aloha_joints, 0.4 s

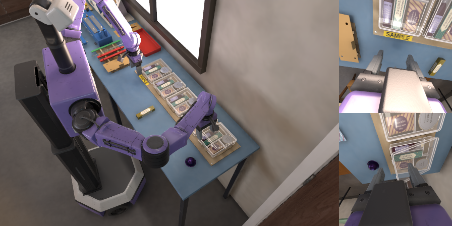R joints 102 53 69 92 -61 -98 -34, 553 -318 116, 4 -15 -99, 98 21 1, 67. L joints 154 24 13 134 -43 -40 72, 368 219 109, 1 0 -100, 22 -98 0, 66. Torso joints 740. Base. Camera 165 -866 1186, 20 55 -81, 93 -36 -1
[2.681, 0.427, 0.227, 2.340, -0.755, -0.706, 1.264, 0.71, 1.784, 0.924, 1.197, 1.604, -1.069, -1.707, -0.596, 0.71, 0.740, 0.000, 0.000, 0.000]

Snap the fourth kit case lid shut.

[2.681, 0.427, 0.225, 2.340, -0.757, -0.704, 1.264, 0.71, 1.684, 1.060, 1.187, 1.619, -1.091, -1.527, -0.795, 0.71, 0.740, 0.000, 0.000, 0.000]
